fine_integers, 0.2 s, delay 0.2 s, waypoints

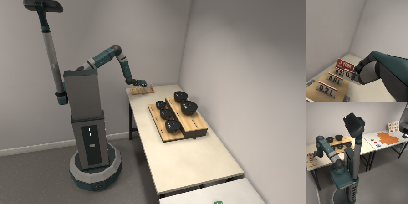R 294 -588 108, 41 -36 -84, -6 -93 37, 0, tips 15 40 124, 21 53 126, 4 53 125. Base. Camera -1448 -129 1151, 78 -26 -57, -27 -96 7
29352,-58830,10839,26976,307,5919,0,1539,3957,12450,2081,5319,12557,379,5299,12533,0,0,0

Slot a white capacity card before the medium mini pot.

29311,-58824,10870,27007,252,5944,0,1539,5057,12050,2032,4663,12320,410,4909,12357,-8014,0,0
